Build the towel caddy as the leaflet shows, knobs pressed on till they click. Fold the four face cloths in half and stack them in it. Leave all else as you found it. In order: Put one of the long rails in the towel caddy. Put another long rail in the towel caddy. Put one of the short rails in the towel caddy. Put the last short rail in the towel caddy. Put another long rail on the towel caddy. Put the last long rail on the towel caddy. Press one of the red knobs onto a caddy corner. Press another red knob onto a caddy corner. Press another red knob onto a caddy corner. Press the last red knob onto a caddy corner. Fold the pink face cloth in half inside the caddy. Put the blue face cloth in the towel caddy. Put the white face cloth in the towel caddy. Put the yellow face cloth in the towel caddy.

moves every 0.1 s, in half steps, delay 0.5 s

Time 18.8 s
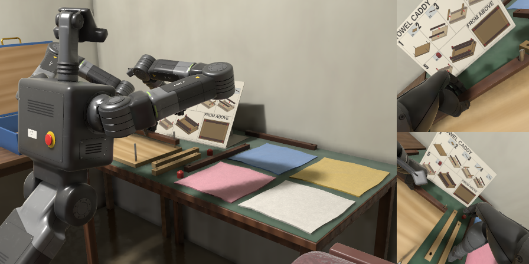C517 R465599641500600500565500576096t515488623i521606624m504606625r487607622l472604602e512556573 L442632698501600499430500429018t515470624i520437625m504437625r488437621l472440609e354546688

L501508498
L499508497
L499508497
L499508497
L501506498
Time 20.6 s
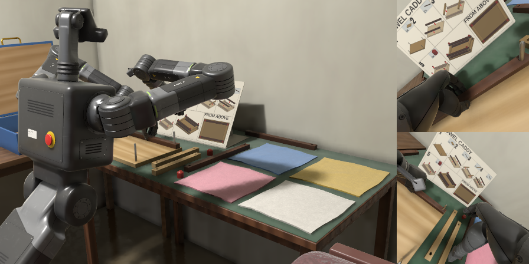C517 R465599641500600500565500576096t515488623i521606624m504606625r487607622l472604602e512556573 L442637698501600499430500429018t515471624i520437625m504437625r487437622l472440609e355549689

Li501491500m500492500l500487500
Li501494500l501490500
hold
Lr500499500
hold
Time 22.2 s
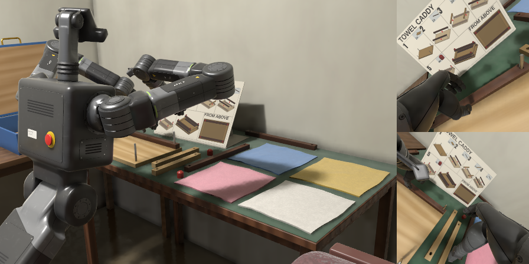C517 R465599641500600500565500576096t515488623i521606624m504606625r487607622l472604602e512556573 L442627698501600499430501429039t515480625i521426625m504426625r487426622l473424610e353543687

R515500499500514500500t500506502i500497501m500498500r500497500l500498501 L487460500500502500500
R523502499500524500500t500502501i500498501r500498500l500499501 L480440502
R527504500500530500500t500507502m500499500r500496500l500498502e494488504 L473432504500506500500
R532504500500532500500t500511502i500496501m500498500e495486503 L466436508502516501500
R534502500501532498500t500503500i500496500m500495500r500496500e494476500 L461448511502524501500
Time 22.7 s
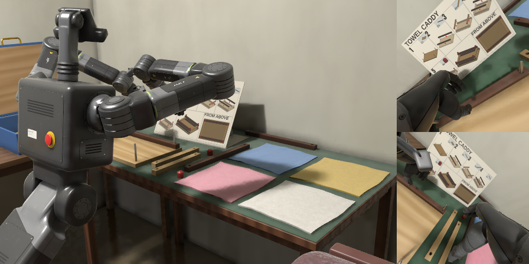C517 R465599641500600500565500576096t515488623i521606624m504606625r487607622l472604602e512556573 L442622698501600499430500429039t515480625i521426625m504426625r487426622l473424610e351540686

R534502500501532498500i500498500l500499501e492470499 L461466511500530500500
R531502502500532500500t500498499m500495500r500496500e489466501 L463476509500532500500
R531504502500532500500m500496500l500498501e489468503 L464486507500532500500
R532504500500532500500t500503500i500504498m500495500r500496500l500496502e489470503 L466490508500534500500e456538500
R534502500500532500500i500504498r500497500e491482503 L466494508500534500500
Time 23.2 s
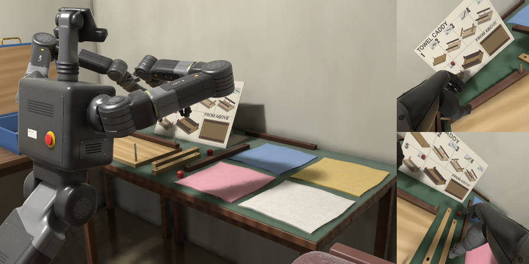C517 R471600641500600500579500561092t515496625i521602626m504605625r488602622l472601604e511554573 L436608699501600500426501433039t515480625i521426625m504426625r487425622l473424610e341536682

R534502500500530500500t500505501i500505499m500499500e490484505 L468496507501532503500
R534502500501530498500t500501500i500507498m500498500r500498500l500498501e486474506 L468492507502532501500
R532502498501532498500t500503499i500501498m500495500r500495500l500496502e485476508 L467492506502532501500
R532502500500532500500t500501499i500494499r500496500e489484507 L467492506500534500500
R532504500500532500500t500503500i500492499m500495500r500495500l501496502e488488511 L467498506499534502500
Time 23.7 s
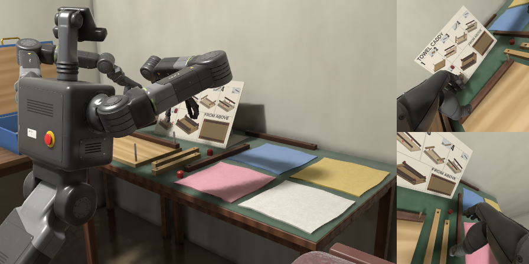C517 R480602642500600500593500536084t515497625i521595627m504597625r488597622l472597606e508546573 L427603702502600499410501456039t515480625i521426625m504426625r487425622l473424610e327542681

R534502500500532500500t500503500i500497500m500499500r500498500l501498501e487490513 L470492509500532500500
R534504500500532500500t500511501m500497500r500497500l500498501e489488509 L468494509502532501500
R534504500500532500500t500501500i500498500l500498500e490494511 L468494507502532501500
R532502500501530498500t500504500i500494500m500495500r500495500l500496500e489496513 L468492507500532500500
R532504500501530498500i500501500m500499500r500498500l500499500e492500512 L468494507500532500500
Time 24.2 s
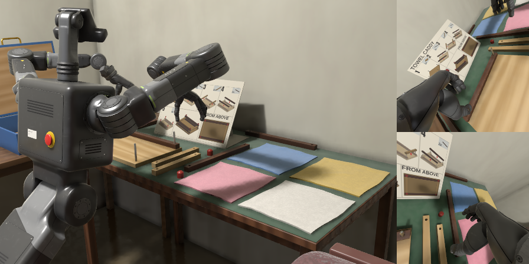C517 R488603643500600500600500509077t515502624i521596626m504591625r488592622l472593608e505541575 L418602704501600499401501483039t515480625i521426625m504426625r487425622l473424610e319550681

R532504500500530500500t500511499i500498500m500497499r500498500l499501499e494504513 L468494507502532501500
R534504500500532500500t500502500i500498500m500496500r500496500l499502499e489498515 L468494507502534501500
R532506500500532500500t500504500i500491499m500495500r500495500l499502499e484492516 L468494507500532500500
R532510500500532500500i500491499m500495500r500495500l499502499 L466494508499532502500
R532516500500532500500t500506499i500501500m500499500r500499500l499500498 L466494508499532502500
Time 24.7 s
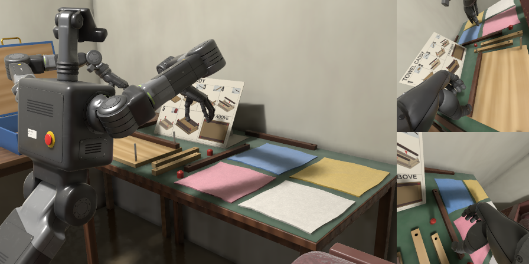C517 R497604643500600500598500480066t515507625i521590626m504587625r488587622l473586610e503539578 L410601707501600500401501512039t515480625i521426625m504426625r487425622l473424610e316555680

R534528500500532500500t500501500i501499500m500498500r500498500l499505498 L468494507502532501500
R532536500501530498500t500502500i501495500m500496500r500496500l500500498 L471494505502532501500
R525554500501526498500t500501500i500496500l500498499 L468492507500532500500
R520568498500520500500t500502500i500495500m500496500r500496500l500495500 L468492507499532502500
R515576499502516501500t500504500i500498500m500499500l500495500 L475494505499524502500
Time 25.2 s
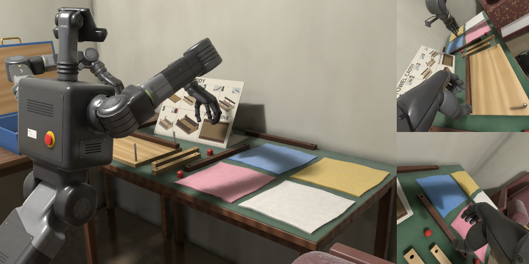C517 R505606644500600500588500453053t515514625i520582625m504581625r488581622l473583611e500539581 L401600710501600500409501540039t515480625i521426625m504426625r487425622l473424610e316556681

R511572497502512501500t500510499i500495500m500499500l500496500 L485496501502516501500
R508556496500508500500t500499500i500499500 L492496499502508501500
R505536497500506500500t500504500i500496500m500497500
R503516499t500496500i500499500m500499500
Rt500498500
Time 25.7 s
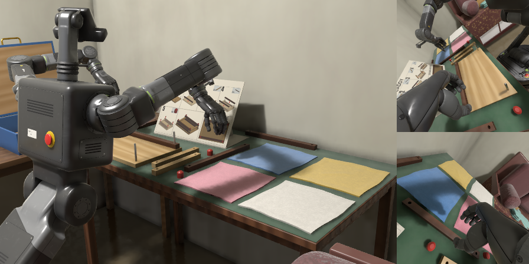C517 R512618645500600499574500433046t515517624i521579625m504577625r488577622l473582609e500548587 L393599712501600500424501565039t515480625i521426625m504426625r487425622l473424610e318556682

Ri500501500
hold
hold
hold
hold
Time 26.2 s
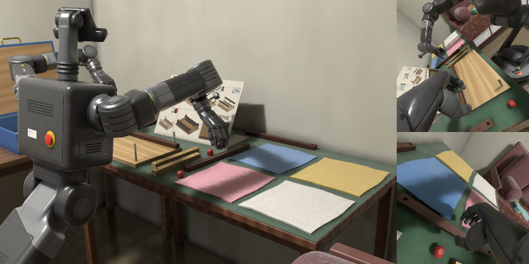C517 R514631645500600500569500428038t515522624i521574625m504574625r488576622l473578609e501556590 L391599713500600501429500570039t515480625i521426625m504426625r487425622l473424610e319556682

R499496496
hold
hold
R501498496
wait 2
R501506498
R503516499r500499500l500499500
R505526497501500498500i500499500
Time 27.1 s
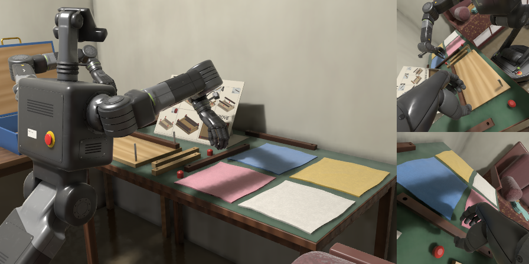C517 R514631645500600500569500428041t515519624i521575625m504575625r488576622l473578609e501556589 L391599713500600500429500570039t515480625i521426625m504426625r487425622l473424610e319556682

R505530497
R505526497
R503516497
R501508496
hold
